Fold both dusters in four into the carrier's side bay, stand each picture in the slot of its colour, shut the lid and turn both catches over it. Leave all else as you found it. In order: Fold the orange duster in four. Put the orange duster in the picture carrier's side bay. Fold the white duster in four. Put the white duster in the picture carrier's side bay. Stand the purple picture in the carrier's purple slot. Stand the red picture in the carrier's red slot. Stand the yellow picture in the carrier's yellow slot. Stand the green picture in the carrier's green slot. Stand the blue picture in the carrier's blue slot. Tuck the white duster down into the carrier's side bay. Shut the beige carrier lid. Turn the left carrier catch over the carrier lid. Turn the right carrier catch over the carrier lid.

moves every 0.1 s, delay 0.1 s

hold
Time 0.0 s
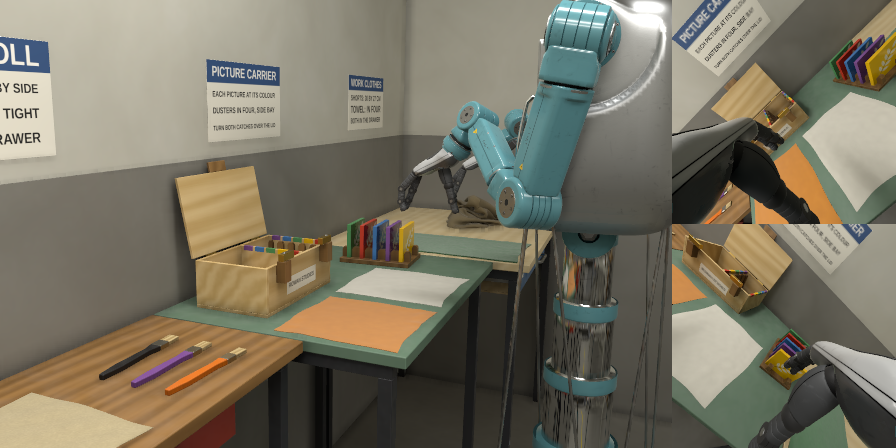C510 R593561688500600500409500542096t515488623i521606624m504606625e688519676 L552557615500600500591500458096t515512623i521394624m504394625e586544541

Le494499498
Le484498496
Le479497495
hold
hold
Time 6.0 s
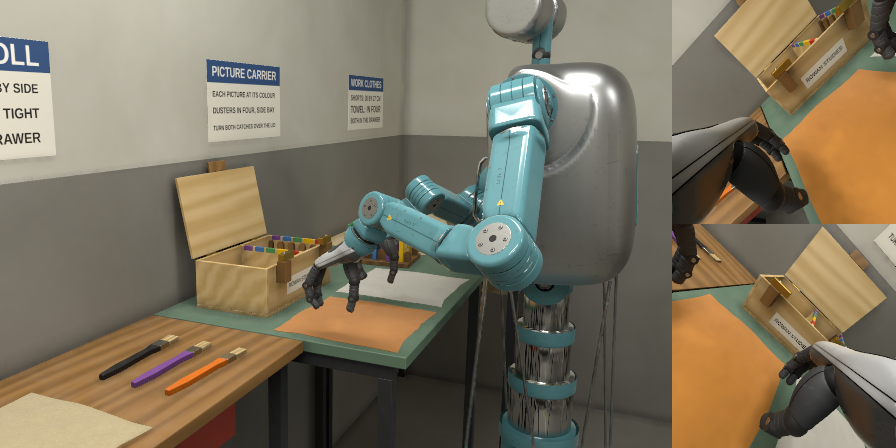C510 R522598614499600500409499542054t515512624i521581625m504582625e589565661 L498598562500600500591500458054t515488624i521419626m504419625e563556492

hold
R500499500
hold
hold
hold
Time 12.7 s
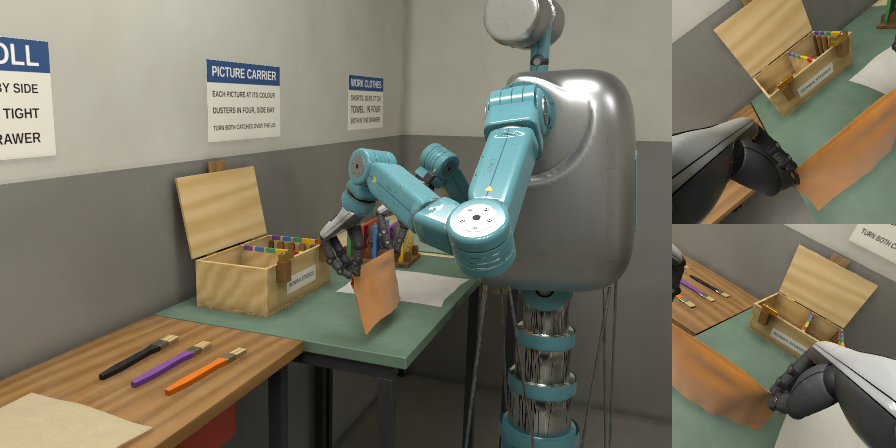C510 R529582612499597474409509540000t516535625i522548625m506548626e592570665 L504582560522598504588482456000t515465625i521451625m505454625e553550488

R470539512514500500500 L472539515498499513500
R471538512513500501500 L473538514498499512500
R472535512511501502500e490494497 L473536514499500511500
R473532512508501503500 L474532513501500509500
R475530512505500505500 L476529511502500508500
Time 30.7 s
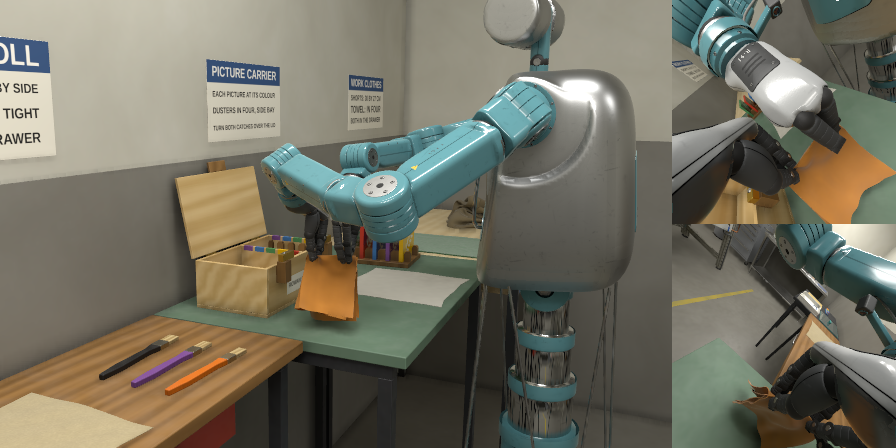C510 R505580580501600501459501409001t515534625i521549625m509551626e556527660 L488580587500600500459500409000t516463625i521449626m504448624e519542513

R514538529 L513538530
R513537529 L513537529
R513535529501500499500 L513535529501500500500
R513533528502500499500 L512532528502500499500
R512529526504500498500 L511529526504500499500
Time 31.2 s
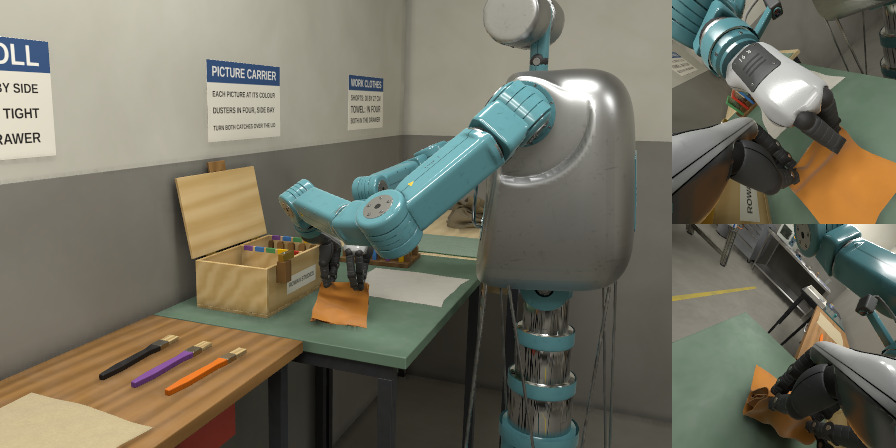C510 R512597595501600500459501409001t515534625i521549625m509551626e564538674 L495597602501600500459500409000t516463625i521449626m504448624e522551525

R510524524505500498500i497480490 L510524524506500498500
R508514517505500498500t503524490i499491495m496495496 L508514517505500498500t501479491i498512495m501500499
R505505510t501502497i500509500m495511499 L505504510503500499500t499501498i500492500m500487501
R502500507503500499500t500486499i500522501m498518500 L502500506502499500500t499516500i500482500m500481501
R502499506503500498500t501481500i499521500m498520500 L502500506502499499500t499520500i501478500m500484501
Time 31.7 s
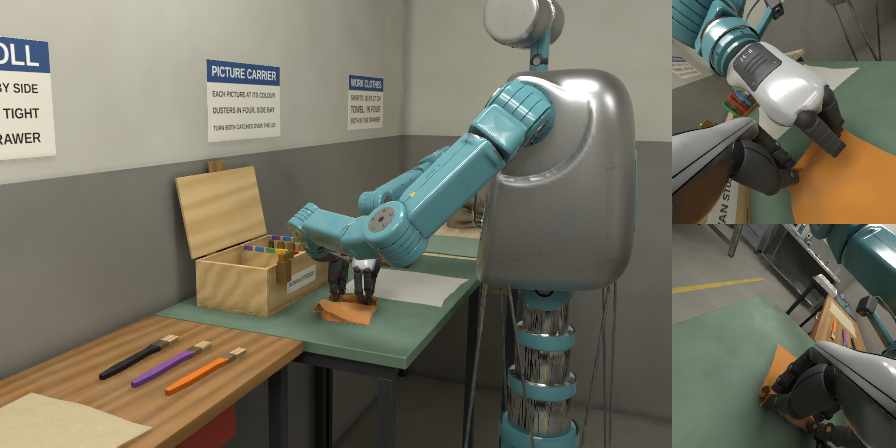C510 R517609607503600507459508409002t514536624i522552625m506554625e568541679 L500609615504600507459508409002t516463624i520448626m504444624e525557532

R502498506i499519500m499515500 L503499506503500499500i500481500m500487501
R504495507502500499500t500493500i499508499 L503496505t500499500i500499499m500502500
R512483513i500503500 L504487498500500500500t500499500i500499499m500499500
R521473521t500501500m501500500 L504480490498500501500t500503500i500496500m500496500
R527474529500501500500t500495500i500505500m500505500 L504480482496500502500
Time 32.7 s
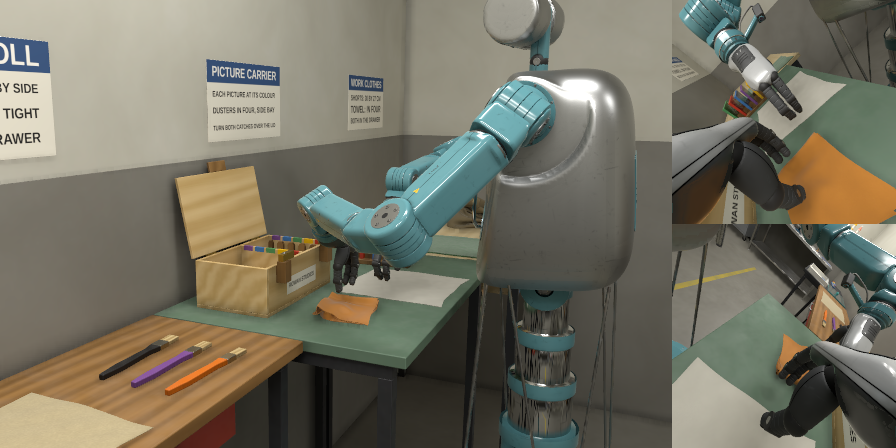C510 R533598628505599510446511417053t515513624i521581625m504581625e582535703 L504600605500600502460502408044t515483624i521424626m504423625e525554521

R501500503
L500500499
hold
hold
R506501515500511501500 L500507507500494501500
R511503531500522502500 L501516514500488501500
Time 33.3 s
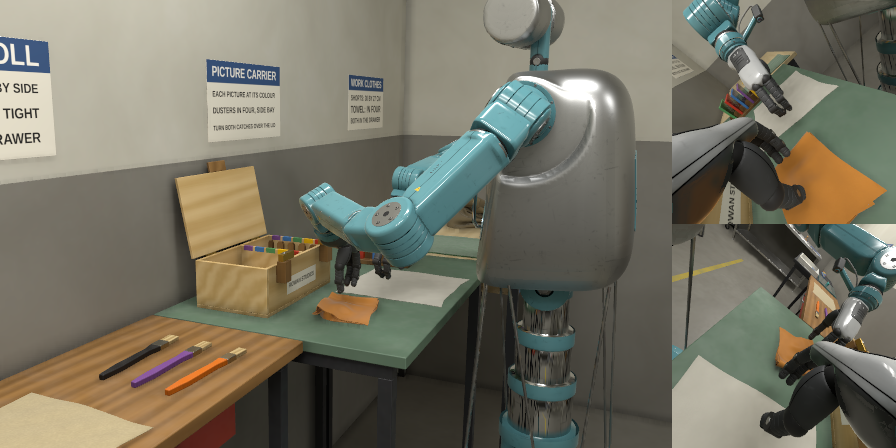C510 R534598630506599509440511421053t515513624i521581625m504581625e584536705 L505599602500600499460500408044t515483624i521424626m504423625e525553519

R515504539499527502500 L502526515500488500500
R515504538499527503500e538504520 L501530510500491500500
R514504537499526503500 L500525504
R514503536499526502500 L500513500t500497500i500503500m500503500
R514503537500527502500 L500505499t500495500i500505500m500505500
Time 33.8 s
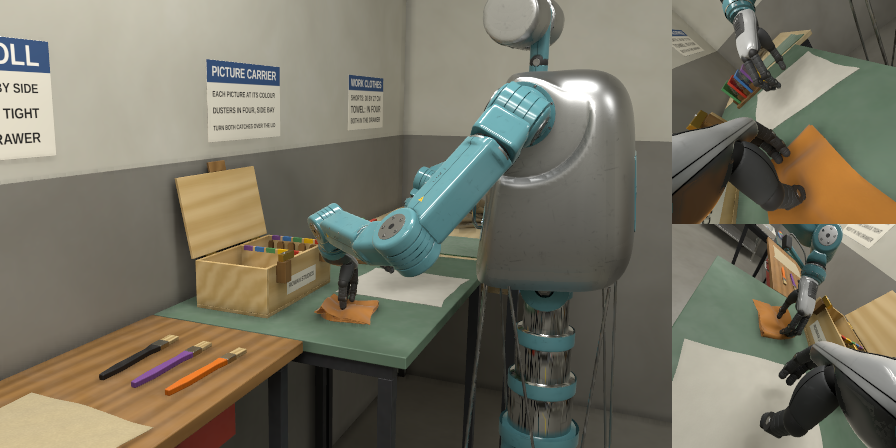C510 R540599646505600506414507450053t515513624i521581625m504581625e603538715 L505610607500600499475499403044t515483624i521424626m504423625e529559523

R514504537500527502500 L500503497i500505500m500505500
R514504537499526502500 L499502496t501495500i500506500m500505500
R514504537499526502500 L499502496i500506500m500505500
R514503537500527502500 L499502496t501496500i500506500m500505500
R514503537500527502500 L499502496i500506500m500505500
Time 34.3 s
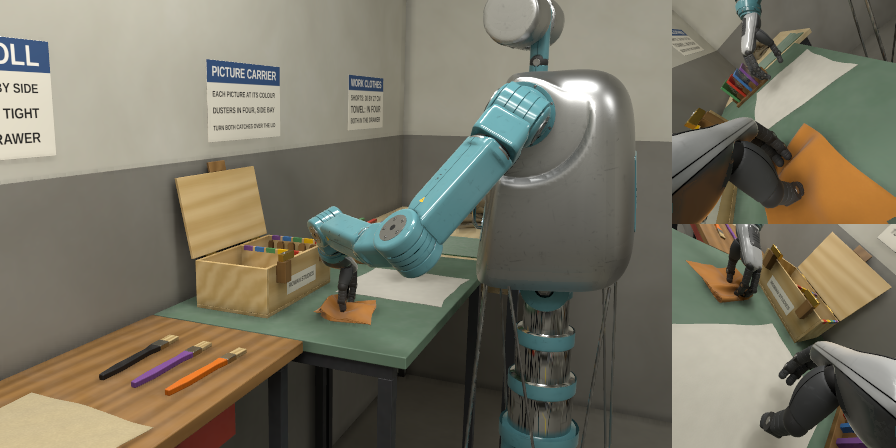C510 R548601668503600501400503501053t515513624i521581625m504581625e621538719 L505612606500600499475499403032t515478624i521431626m504430625e530559522

R515504537500527502500e521492504 L499502496t500497500i500506500m500505500
R514504535500525502500 L499502496500500500500t500497500i500506500m500505500
R508502522500516501500 L499502496t500497501i500507500m500505500
L499502495t500497501i500507500m500505500
L499502495t500496500i500507499m500505500
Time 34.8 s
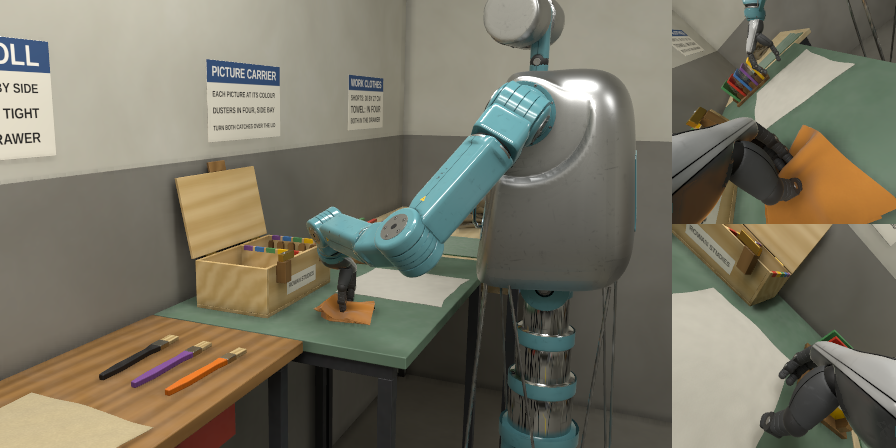C510 R555603685500600500410500543053t515513624i521581625m504581625e631535721 L504612605500600500476500403020t515473624i521439626m504438625e530558521

L499502496t500495500i500508499m500505500
R500500500 L500502496t500494500i500508499m500505500
L499502495i500507499m500506500
L499501495t500494500i500508499m500506500
L499501495t500493499i500507498m500507499
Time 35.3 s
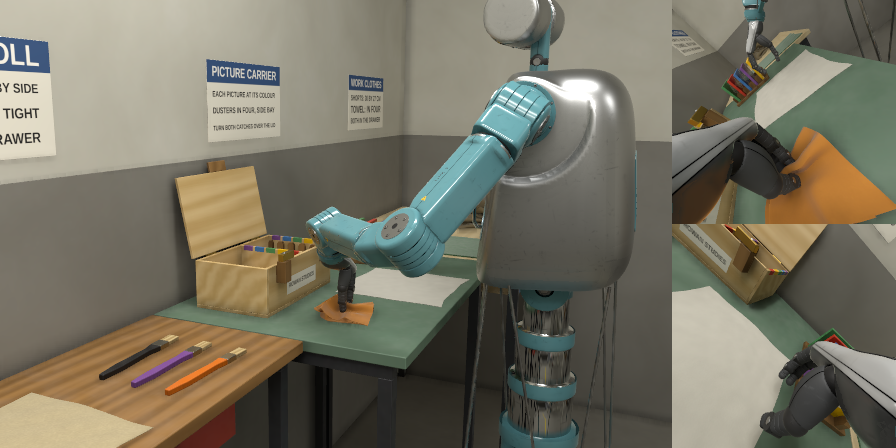C510 R555603685500600500410500544053t515513624i521581625m504581625e631535721 L504612603500600500476500403008t515468625i521446626m504444626e530558519

L499500496t500497499m500507499
L499500496t500494499i499504499m500503499
Lt501481495i498510497m501506497
L500500499t503469489i498516493m501509495
L500496500t504463484i497522489m501512493
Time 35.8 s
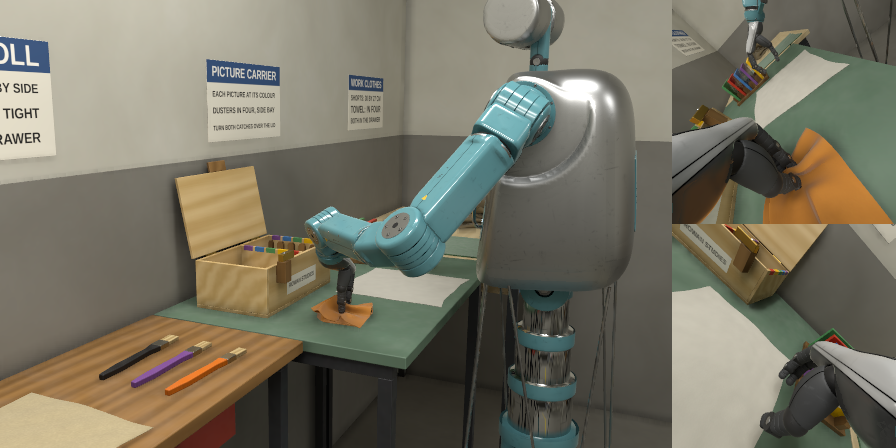C510 R555603685500600500410500544053t515513624i521581625m504581625e631535721 L503611601500600499476499403004t515468626i521450625m504448626e530557518

L500490501i498522489
L501472507
L503455512t504464484
L502454510
L501464504
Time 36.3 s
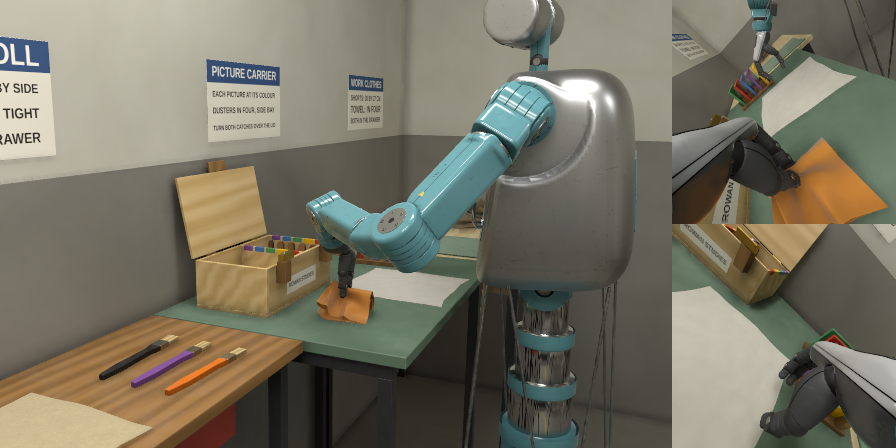C510 R555603685500600500410500544053t515513624i521581625m504581625e631535721 L504600604499600500476499403001t515467625i521451625m505450625e527555518

L500472500
L500476499
L500483500
L500491500
L500496500
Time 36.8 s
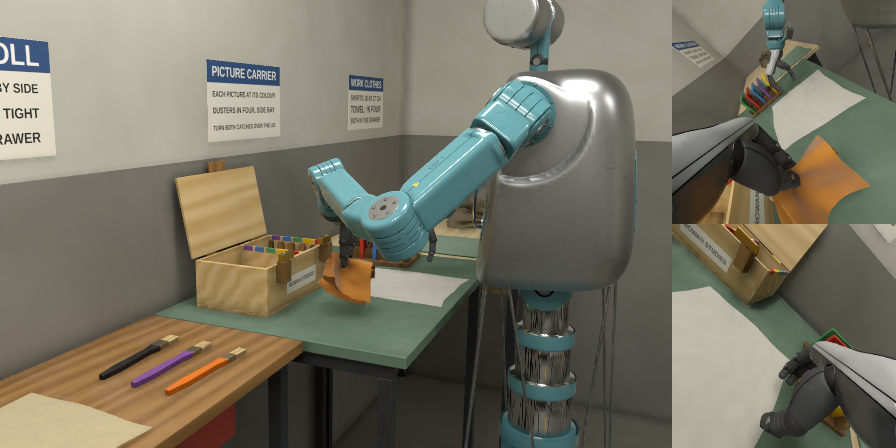C510 R555603685500600500410500544053t515513624i521581625m504581625e631535721 L504586605500600499476499403001t515467625i521451625m505450625e523550518

hold
hold
hold
hold
hold
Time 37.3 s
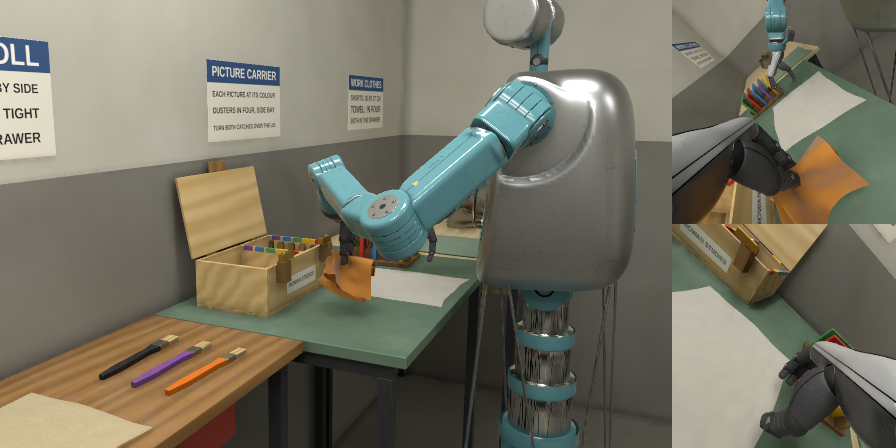C510 R555603685500600500410500544053t515513624i521581625m504581625e631535721 L504584605500600499475499403001t515467625i521451625m505450625e523550518

hold
hold
L496481501500497500500
L492462502501492501500
L486455503502484501500
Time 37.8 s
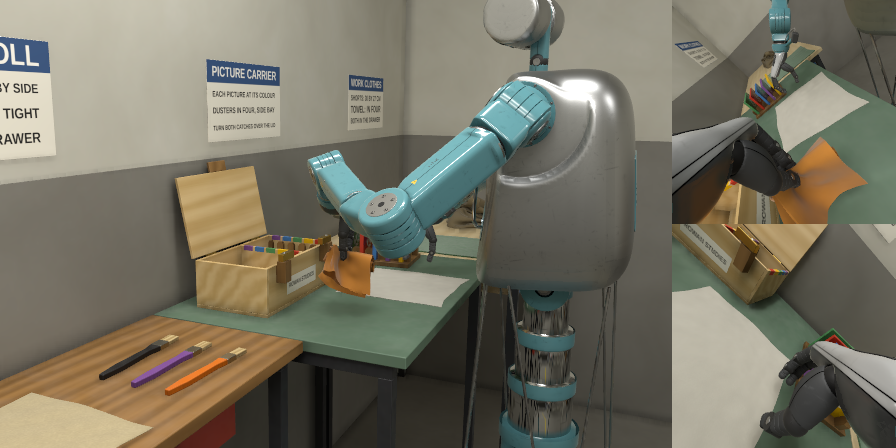C510 R555603685500600500410500544053t515513624i521581625m504581625e631536721 L503579605500600500479500402001t515467625i521451625m505450625e522549519

L482460503502478500500
L478462504502475501500
L477464504502474501500
L475469505502474501500
L473474507502474501500
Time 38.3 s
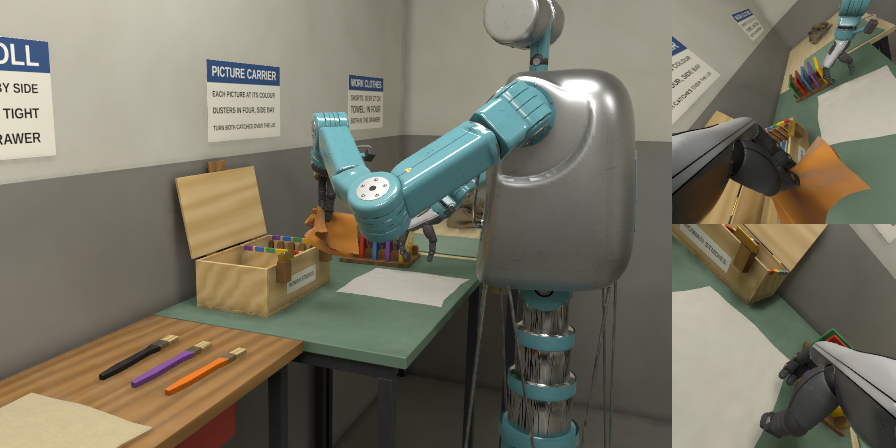C510 R555603685500600500410500544053t515513624i521581625m504581625e631535721 L493559607498600503520503402001t514467625i521451625m505450626e517543520

L470481509502474501500
L466488510502474501500
L462496511502474501500
L458503513502474502500
L456509514502474502500t506464484
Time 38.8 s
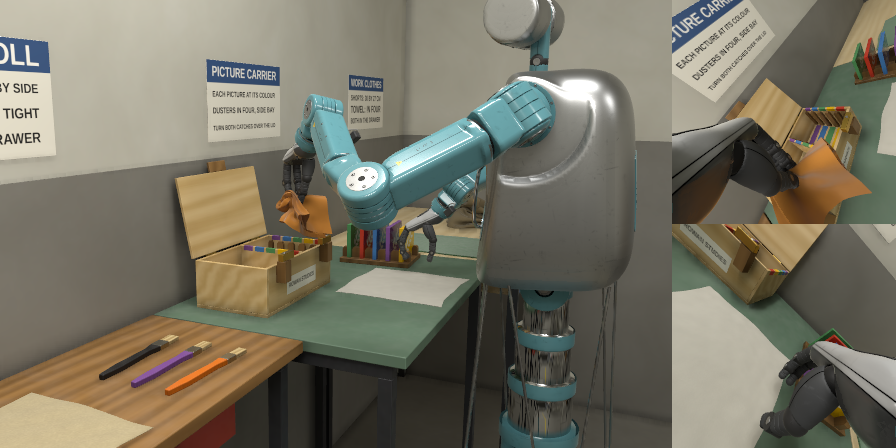C510 R555603685500600500410500544053t515513624i521581625m504581625e631536721 L475552612495600504563506422001t513467625i521451625m505449626e513539529

L455513515502474502500
L457514515501475502500
L461513513501478502500
L474509509501486501500
L487505504501493501500
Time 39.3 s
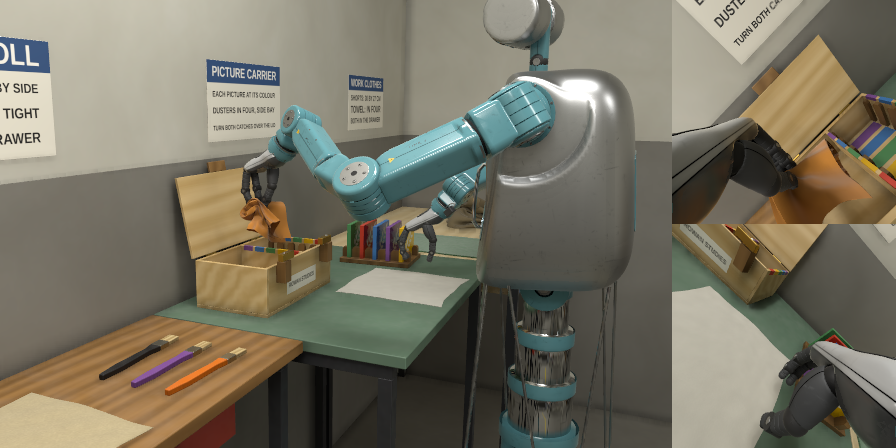C510 R555603685500600500410500544053t515513624i521581625m504581625e631536721 L453558620492600504589509456001t511466625i521452625m505448626e511538545

hold
L499501500500499501500
hold
hold
hold
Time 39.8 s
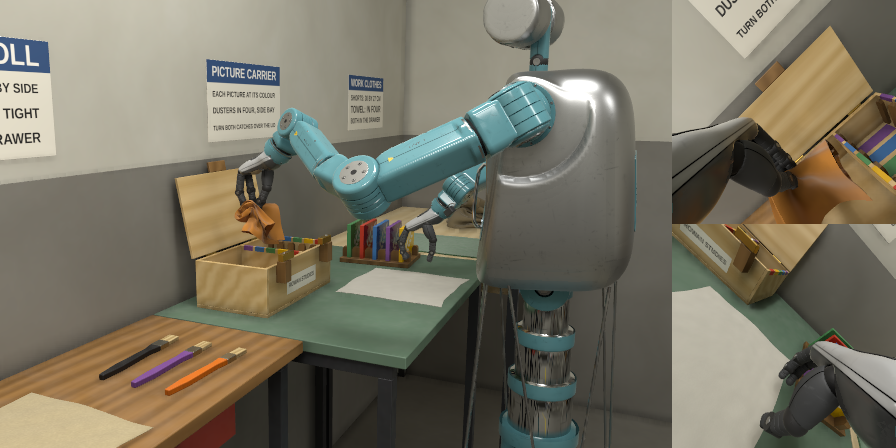C510 R555603685500600500410500544053t515513624i521581625m504581625e631536721 L451558620491599504591510460001t511466625i521452625m505448626e511538548

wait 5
L500503500
L496520502499500499500
L493539504499500497500
L496547503499500497500
L501547500499500497500e507513500
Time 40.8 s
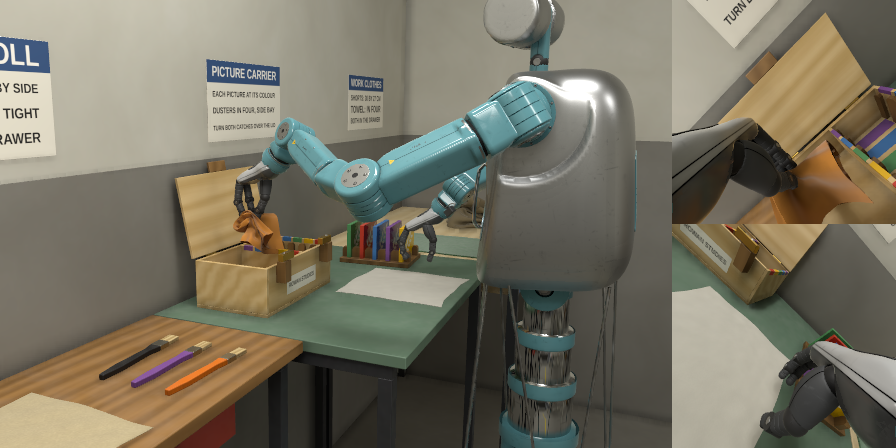C510 R555603685500600500410500544053t515513624i521581625m504581625e631535721 L449566621493600503591508459001t511466625i521452625m505448626e512540549

L506545497499500497500e508513497
L507544496499500498500e509514497
L504543499
L498541502
L490536505501500503500
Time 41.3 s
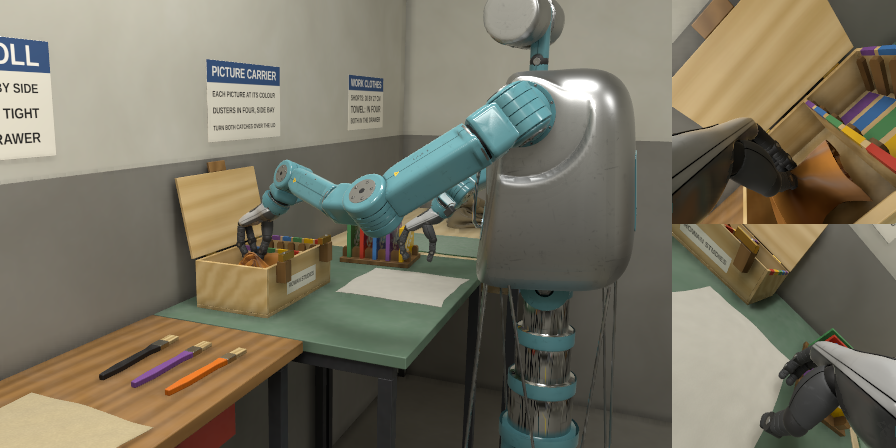C510 R555603685500600500410500544053t515513624i521581625m504581625e631535721 L451588620497600501591503459001t511466625i521452625m505448626e517547549

L484532507502500505500
L482527507503500505500
L484522507502500504500
L490513505t506474490i499511495m499505496
L495505503t505494497i500492501m499492499
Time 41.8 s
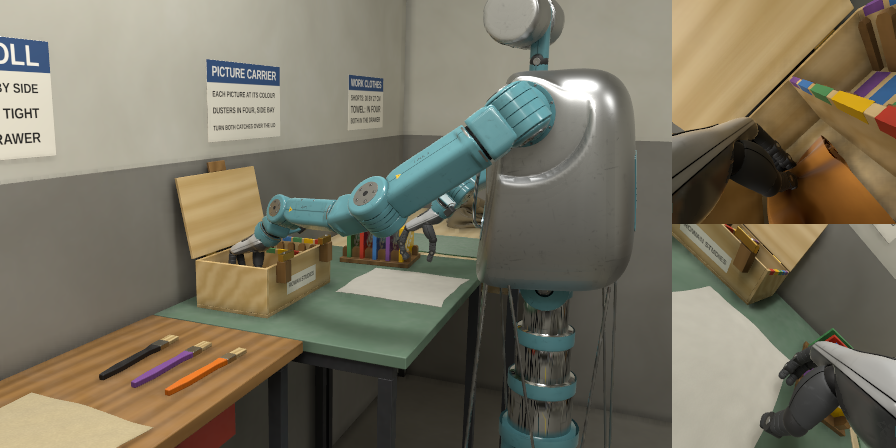C510 R555603685500600500410500544053t515513624i521581625m504581625e631535721 L445606623492600504591509459001t511466625i521452625m505448626e519548559

L497501501t504508500i500481501m499485500
L497500501t503512500i499480501m500487499
L497500501t501514500i498483499m500488500
L498500501t500506500i499494499m500495500
Lt500501500
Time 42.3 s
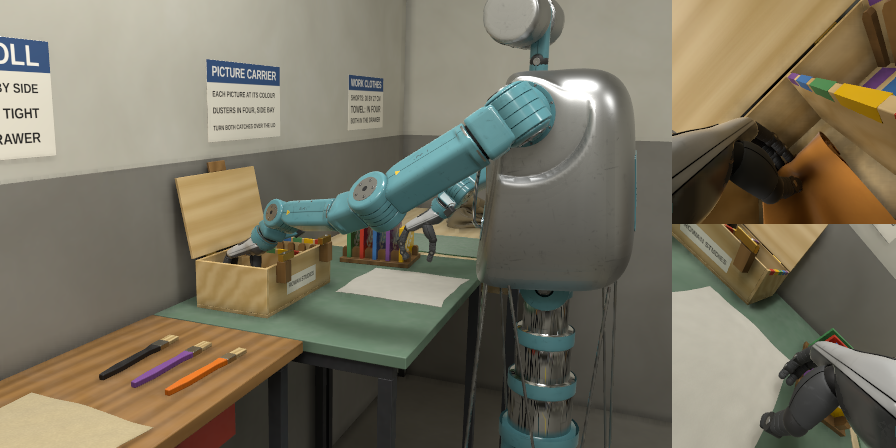C510 R555603685500600500410500544053t515513624i521581625m504581625e631535721 L442608624491599504591510459028t515475624i521431626m504433625e519547562

hold
L499500500
Li500501500
hold
L500491500
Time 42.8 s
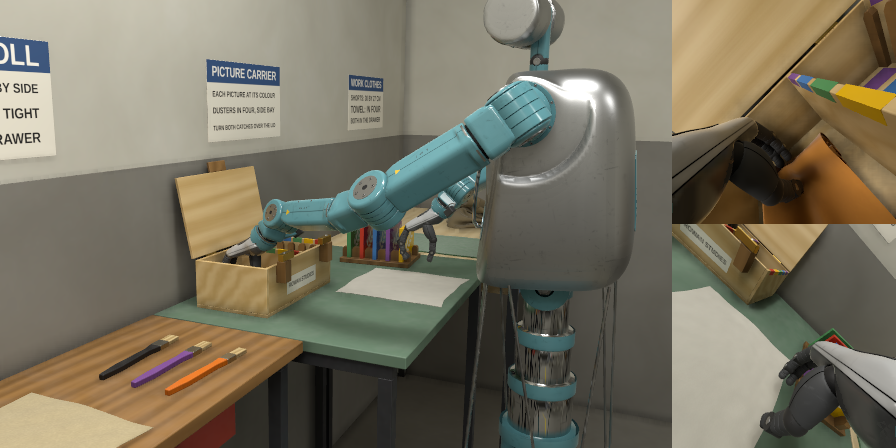C510 R555603685500600500410500544053t515513624i521581625m504581625e631535721 L442608625490599504591510459030t515476624i521430625m504431625e519546563

L500475500
L502461499
L504452498
L507449498
L509449498e490490484
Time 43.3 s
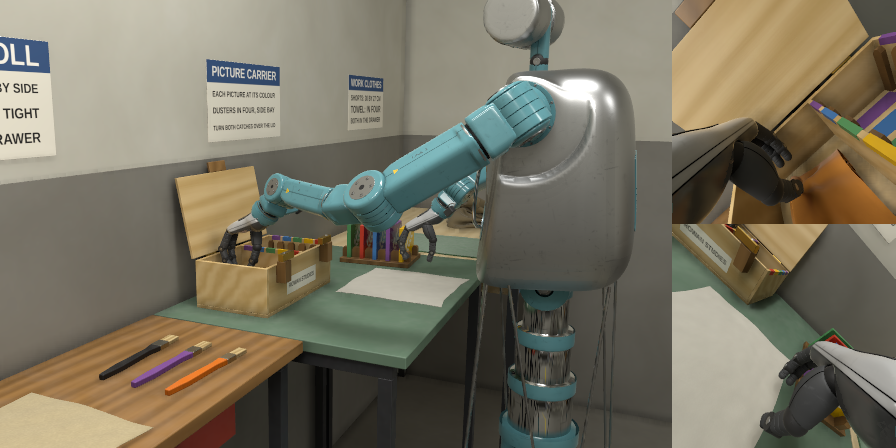C510 R555603685500600500410500544053t515513624i521581625m504581625e631535721 L443591624490599504591511459030t515476624i521431625m504431625e517546557

L521459498t500505500i500494500m500494500e494495482
L540476499499500498500t500511500i500489500m500489500
L555491500t500511500i500489500m500489500
L561501501499501498500
L563506502499501497500
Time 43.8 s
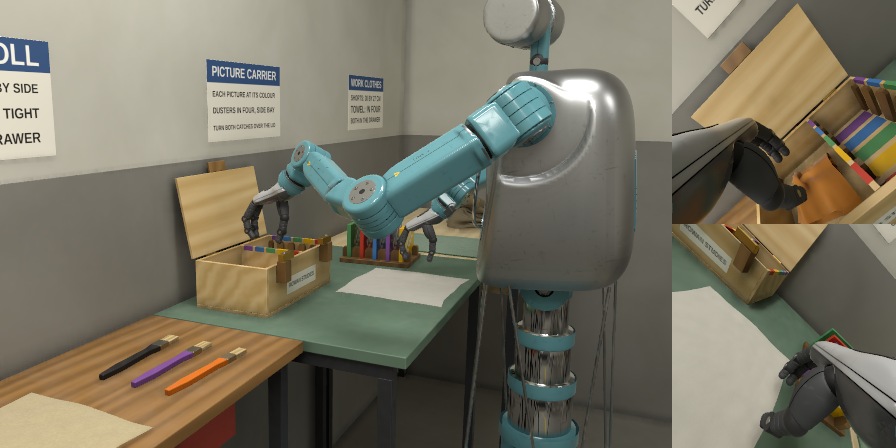C510 R555603685500600500410500544053t515513624i521581625m504581625e631535721 L461576623491600504591510459050t515486625i521420625m504420625e516547547

L563509503499501497500
L562512504e515518497
L561516506499501498500e516518500
L560520507498501497500e518519505
L558524509e521519508
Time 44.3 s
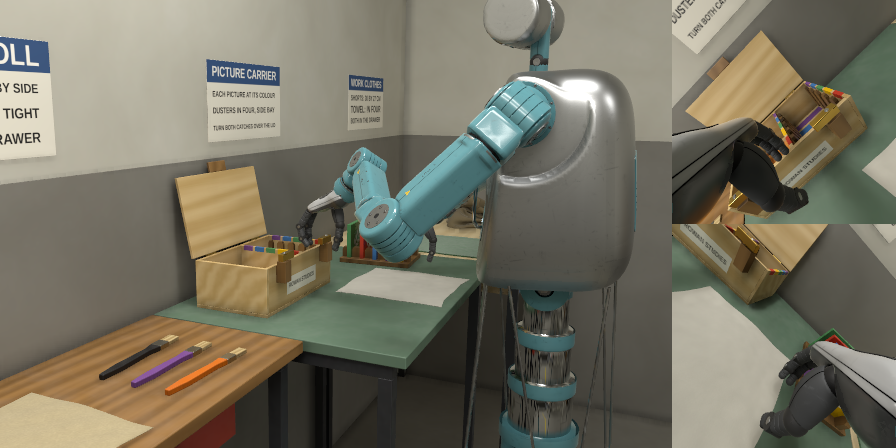C510 R555603685500600500410500544053t515513624i521581625m504581625e631536721 L494582625494600503590507457054t515487624i521419625m504418625e524557543

L555528511499501497500
L553531512499501497500
L551533513499501497500
L547533513
L536526510499500499500
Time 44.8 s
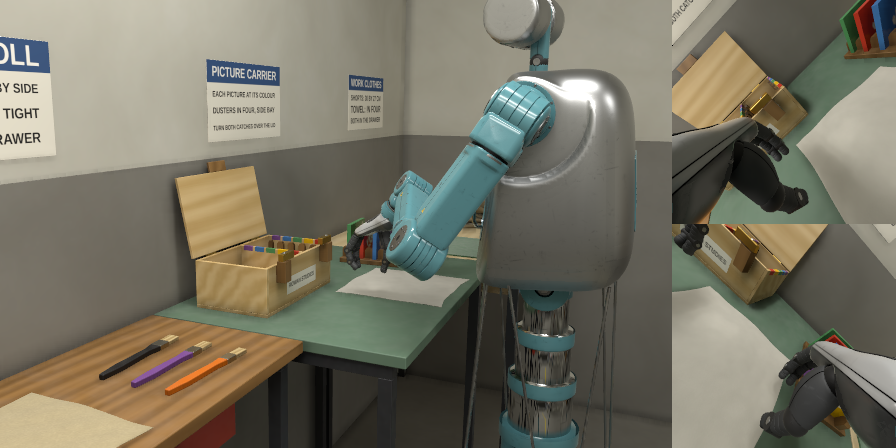C510 R555603685500600500410500544053t515513624i521581625m504581625e631535721 L522597631498600501590502456054t515487624i521419625m504418625e537567548

L520514506
L507505502
L502502500500501499500
hold
L500500500
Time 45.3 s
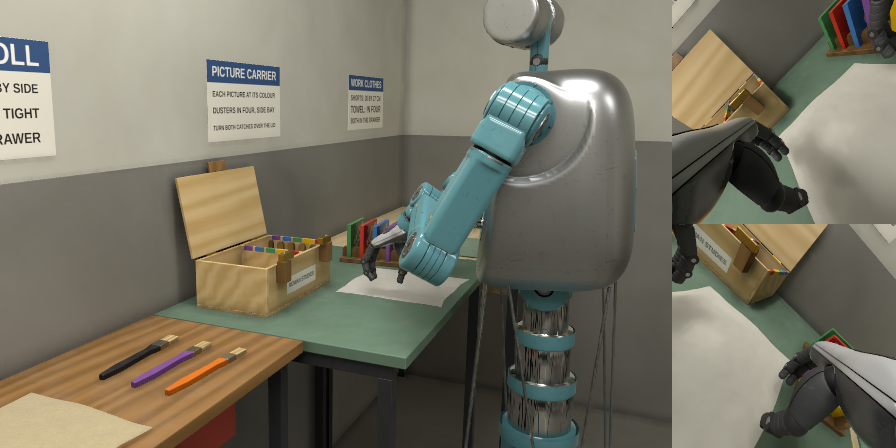C510 R555603685500600500410500544053t515513624i521581625m504581625e631535721 L530603633499600500590501456054t515487624i521419625m504418625e543571551

hold
R500503500 L500502500
R501518499500500501500 L500517495500499500500e501501492
R502532498 L501531491e504503487
R502528499 L501527493
R501515500 L500514498
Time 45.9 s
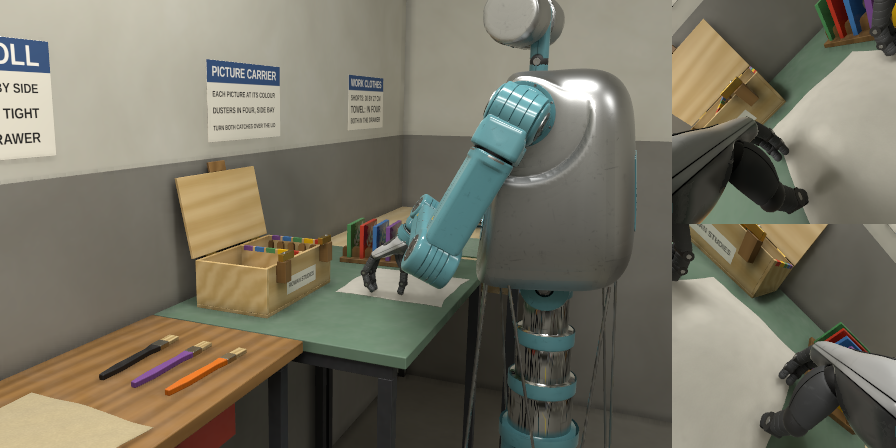C510 R555610685499600500410499544053t515513624i521581625m504581625e631538719 L530610631499600500590501456054t515487624i521419625m504418625e544571548

hold
R500503500 L500503500
hold
Rt500506500i500495500m500495500 Lt500494500i501505500m500505500
hold
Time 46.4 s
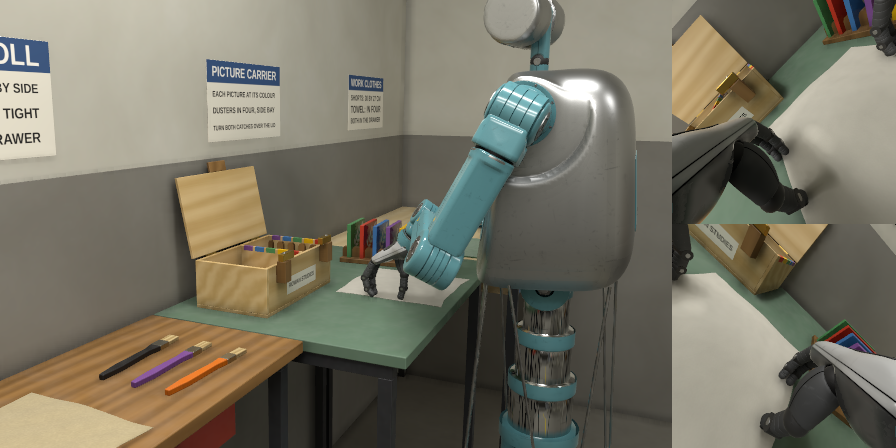C510 R555613685499600500410499544053t515512624i521581625m504581625e631540719 L530613631499600500590501456054t515488624i521419625m504419625e544572547

Ri500495500m500495500 Li500505500m500505500
Ri500495500m500495500 Lt501495500i500505500m500505500
Rt501504500i500495500m500495500 Li500505500m500505500
Rt501504500i500495500m500496500 Lt501496500i500505500m500505500
Ri500494500m500496501 Lt501496500i500505500m500505500
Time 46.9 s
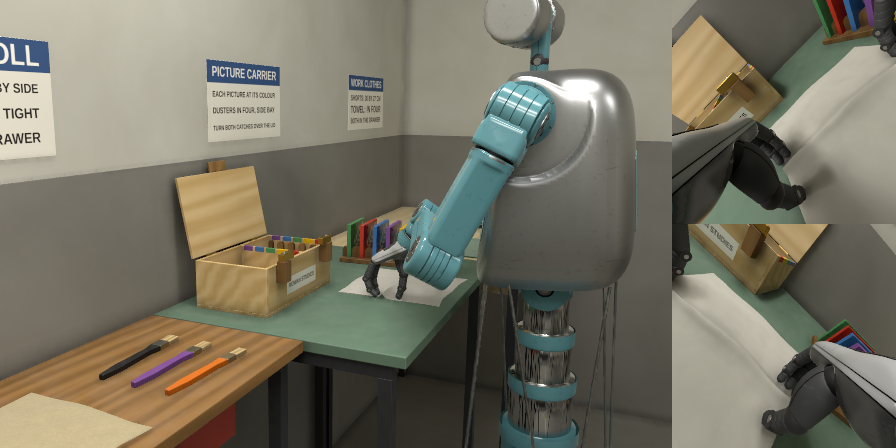C510 R555613685499600500410499544041t515516624i521573626m504573625e631540719 L530612631499600500590501456041t515483624i521426625m504427625e544572547

Rt501504501i500494500m500496501 Lt500495500i500504500m500505500
Rt500505500i500494500m500495500 Li500505500m500505500
Ri500494500m500495500 Lt500495500i500504500m500505500
Rt500506500i500494500m500495500 Lt501495500i500505500m500505500
Ri500494500m500495500 Lt501494500i500505500m500505500
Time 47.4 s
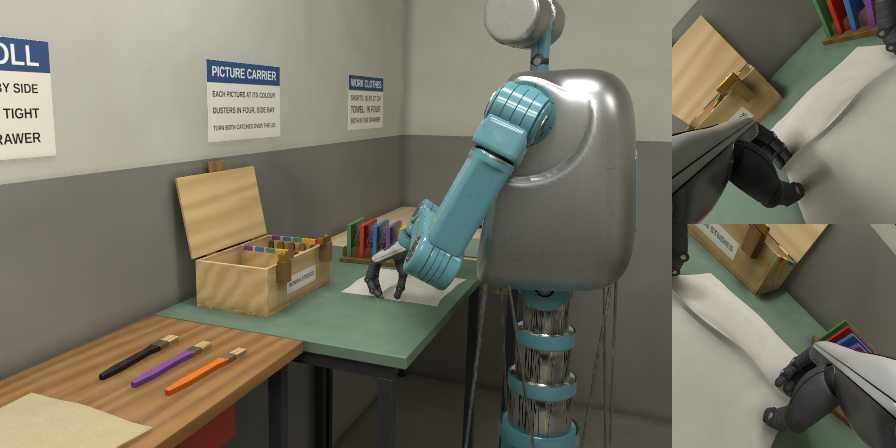C510 R555613685499600500410499544030t515520624i521564626m504566625e631540719 L530612631499600501590501456030t514479625i521432625m504435625e544572547

Rt501505500i500494500m500495500 Lt501494500m500505500
Rt501506500i500494500m500495500 Lt500494500i500505500m500505500
Rt501506500i500494500m500495500 Lt500494500i500505500m500506500
Rt501506500i500493500m500495500 Lt500494500i500505500m500506500
Rt500506500i500493499m500495500 Lt500494500i500505500m500506500
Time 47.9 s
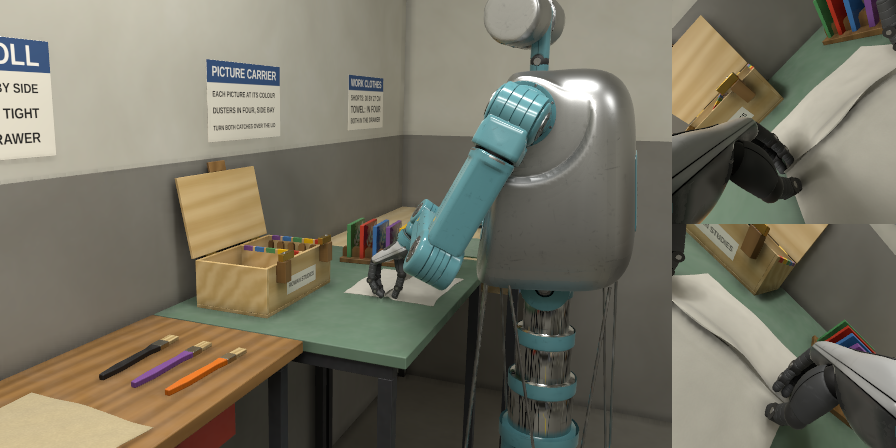C510 R555612685499600500410499544016t515526625i521556626m504558625e631540719 L530612631499600501590501456016t515472625i521439625m504443626e544572547

Rt500506500i500492498m500495500 Lt501493500i500505500m500506500
Rt500506500m500495500 Lt501493500i500505500m500506500
Rt500506500m500495500 Lt501493500i500505500m500506500
Rt500506500m500495500 Lt500492499i500505500
Rt500502500i501500500m500497500 Lt500492499i500506500m500503499
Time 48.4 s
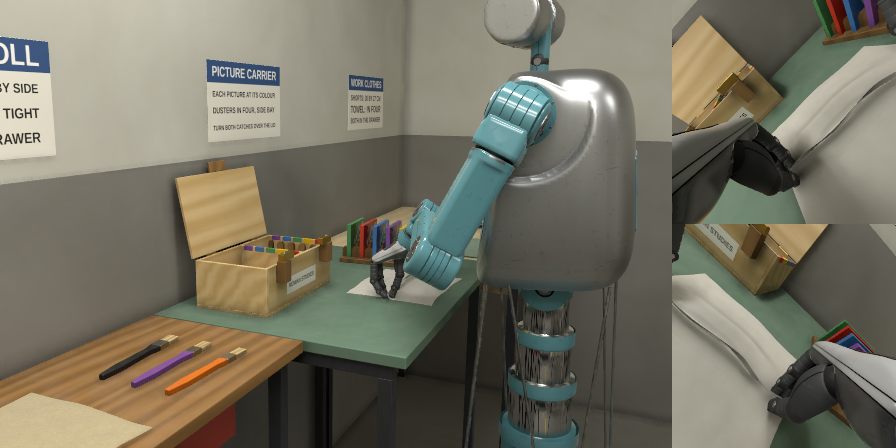C510 R555612684499600500410499544002t515532625i521548625m504551626e631540719 L530612631499600501590501456002t515466625i521446626m504451626e544572547

Rt501514496i499493497m500496498 Lt500496499i500506499
Rt503526490i498485493m501492495 Lt501490497i499505498m500504498
Rt504534485i497479490m501489494 Lt502477492i498512495m501508496
Lt504467486i498519491m501511494
Lt504464483i498521489m502513492
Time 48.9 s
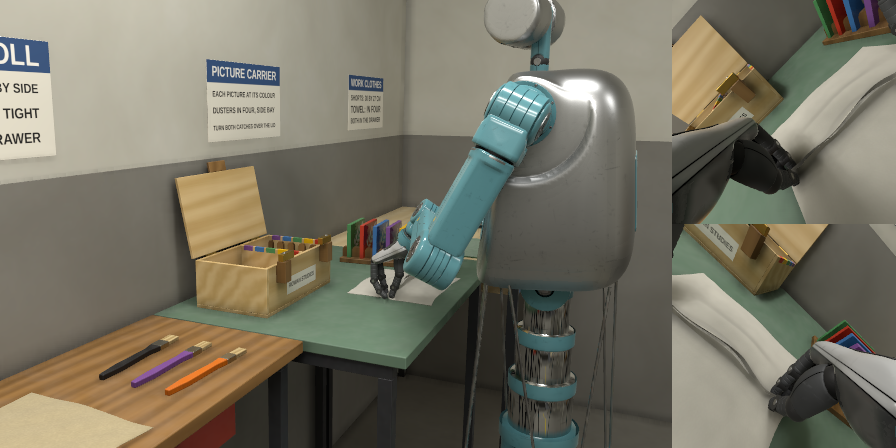C510 R555612684499600500410499544000t515534625i521548625m503549625e631540719 L530612631499600500590501456000t515464625i520449626m504452626e544572547

Rt505534485i497479489m503490495
R501504501 Lm500512493
Rm501489494
Lm501503498
hold
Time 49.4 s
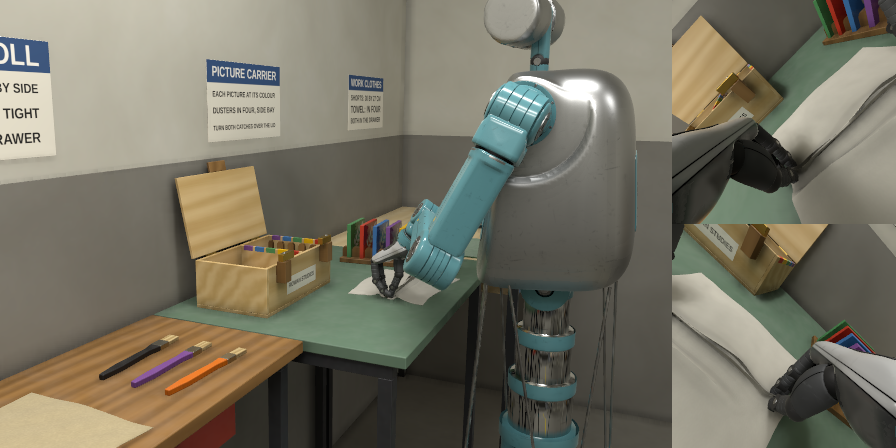C510 R555612685499600500410499544000t515533625i521547625m508548625e631540719 L530612631499600501590501456000t515461625i521449626m505462620e544572547

hold
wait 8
R501503501 L500502499m500501500
hold
R500502501 L499501500
hold
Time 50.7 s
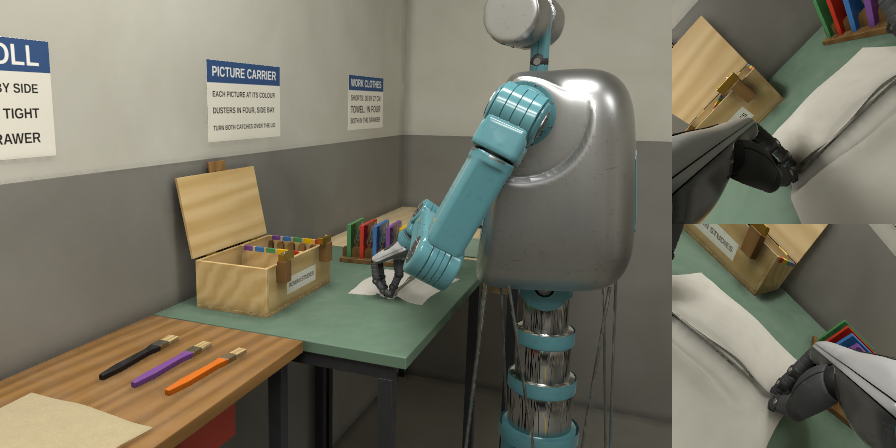C510 R555612685499600500410499544000t515533625i521547625m508548625e631540719 L530612631499600501590501456000t515461625i522448626m505462621e545572547

R501501501 L499500500
L500500499
R500500501
R500498501 L500498500
R500495500 L500494500
R500483500 L499482500
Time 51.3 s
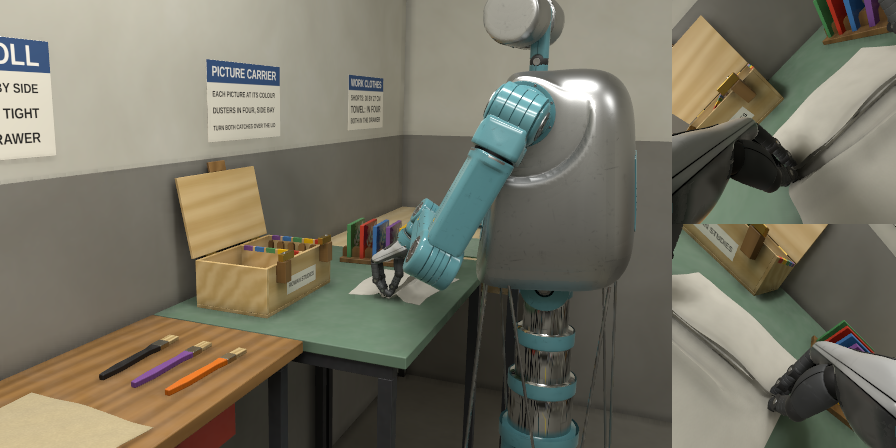C510 R555612685499600500410499544000t515533625i522547625m508547625e631540719 L530612631499600500590501456000t515461625i522448626m505462621e545572547

R500465501 L499465500
R500463500 L500463500
R501477500 L501477500e493496506
R500491500 L500491500
hold
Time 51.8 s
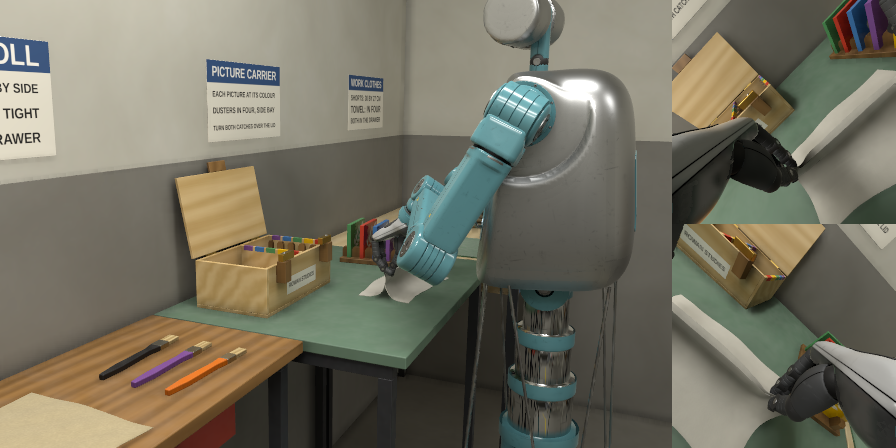C510 R555599685499600500410499544000t515533625i522547625m508547625e632535721 L530598631499600500590501456000t515461625i522448626m505462621e542570549

hold
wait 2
R503485490495500491500 L503485489503500492500
R507470480491500483500 L506470477506501483500
R508462474491500481500e471489504 L508463471507502481500
R509462474492500481500 L509463472506502482500
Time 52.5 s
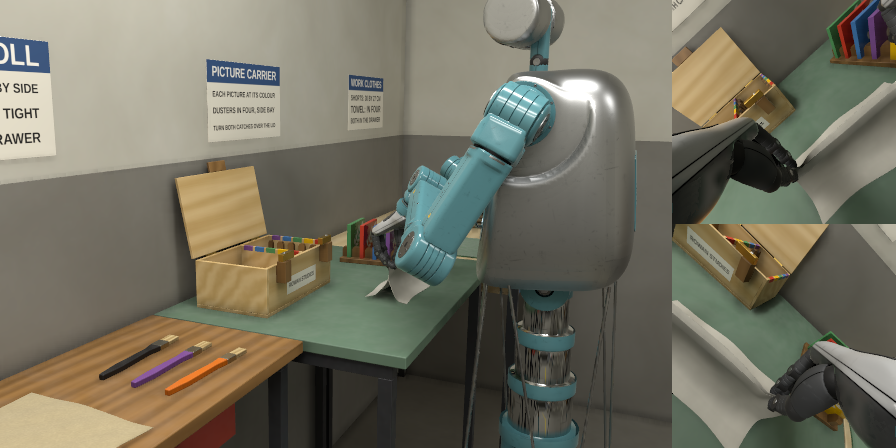C510 R557592681510599494411512544000t515533625i522547625m508547625e628533722 L532592627511599505589492456000t515461625i522448626m505462621e541570546

R510462475492500483500 L509463473505502484500e492496486
R507467477493499487500 L507468476503502487500e484490485
R493491490499499498500 L493492490499501498500e484489491
R478518505505500509500 L478518507496499510500e490493498
R472534514507500514500 L472534516494498514500e496498502
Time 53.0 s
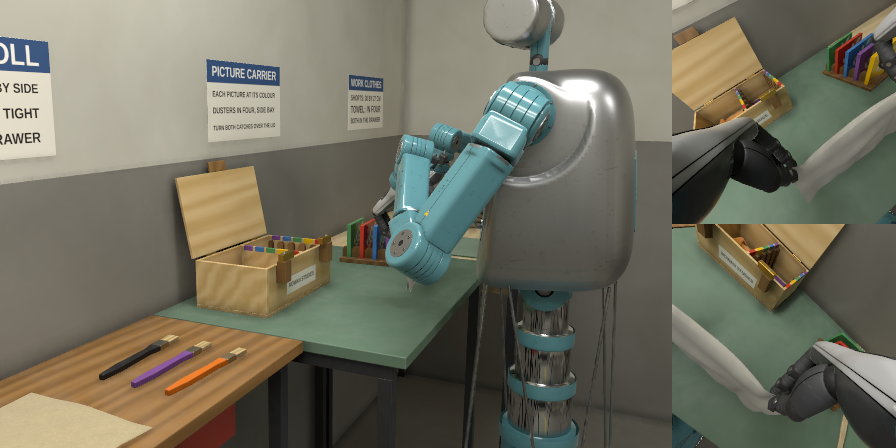C510 R560577669531594484416535541000t515533625i521547625m508547625e615530722 L535577615532594511585477452000t515460624i522448626m505462621e536566537

R471537515507500515500 L471536517495498514500e499499504
R472538514507500515500 L472538515496499514500e502502505
R472539513507500514500t504534485m497490494 L472538514496499514500e506505507
R473537513506500513500 L473537514497499513500
R475534513505500511500 L474534514499500511500
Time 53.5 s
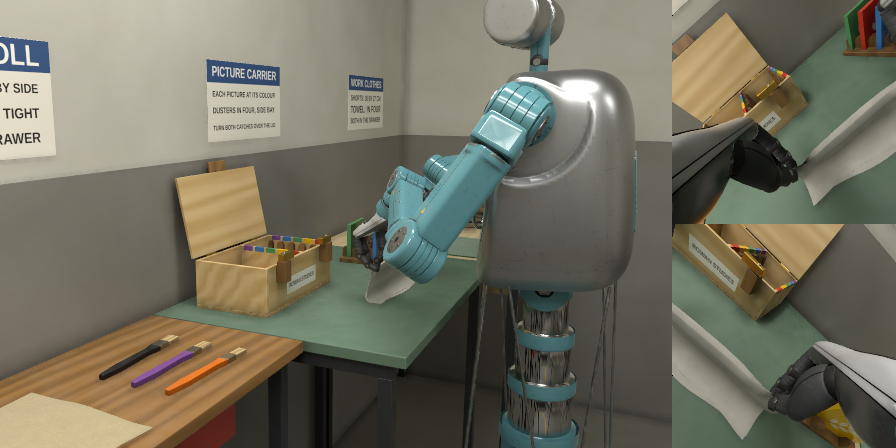C510 R544596677508600496411509544000t515534625i522548625m508548625e616539718 L519596623508600502590494456000t515460624i522448626m505462621e535567540

R476531512504500509500 L475531512501500509500
R477527511503500507500i497480489 L477527511503500507500t503469485i497522490m500501499
R484517509503500505500t502523491i498491495m498498497 L484517508503500505500t502480491i498512494m499492502
R490507505502500504500t501502498i500510501m498513501 L491506505502500503500t500503499i499493500m499478505
R494502504501500503500t500486500i500524501m498521501 L494501503502500502500t500518500i499482500m499465507
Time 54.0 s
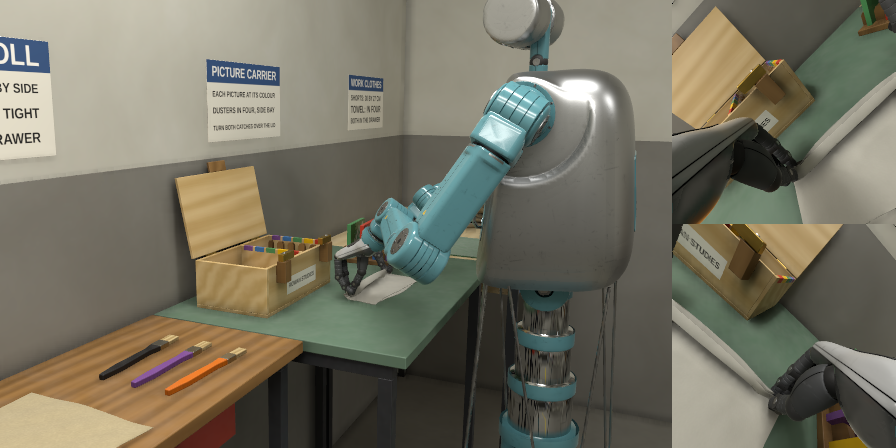C510 R532610683494600503410493544000t515535625i521549625m506548625e614546714 L506610629494600503590507456000t516460624i522447626m505461621e537568543

R494500503501500503500t500481500m498524500 L494500503501500502500t500523501i500480499m499470505
R494499503501500503500i500518499 L493499503501500503500t500523501i500482498m500481500
R494495501501499502500t500493500m500508499 L495495504501501503500t500510500i500487497m501486497
R496484496501494501500i500503499 L502484504501505501500t500503500i500492498m501494499
R497475490500488500500i500501500e498484510 L510475505500511500500t500499500i500499500m500499500
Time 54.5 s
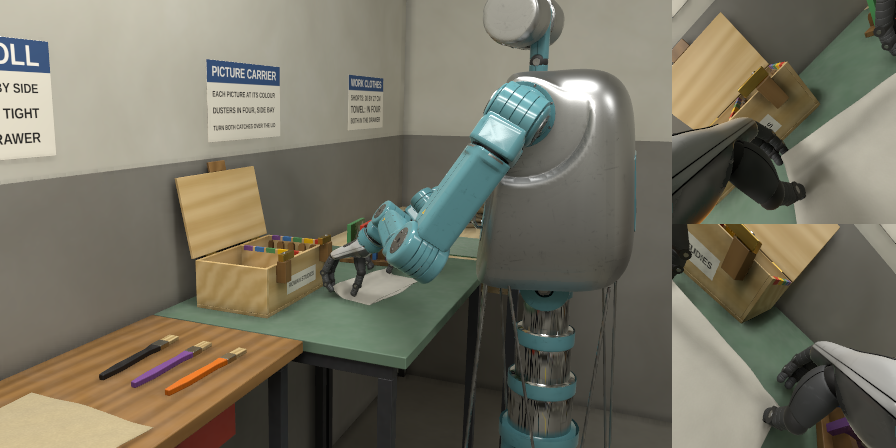C510 R529610685490599505411488543041t515519624i521574625m504575625e614546713 L503610631489599505589512456044t515482624i521423624m504425625e537567544

R498480487500481499500e498481511 L516479506498519499500i500503501m500504501
R498490485501475498500 L521490507498526499500i500504502m500504501
R498497483501472498500 L523497508498528499500i500504501e485488490
R498499481500471498500 L524499509498529499500
R498499480500471497500 L523499510498529499500i500502500
